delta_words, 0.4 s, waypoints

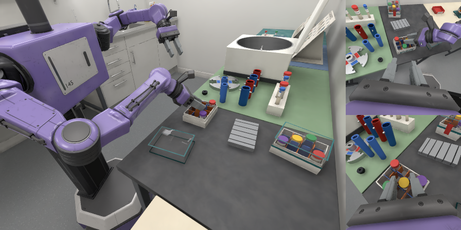R 90 409 601, 74 66 16, 22 0 -98, 36. L -1 247 799, 35 71 -61, -87 0 -50, 36. Camera 482, -4 61 79, 100 6 0

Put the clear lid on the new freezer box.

R left 28 up 43 near 41 cw 9 tipleft 1 L right 0
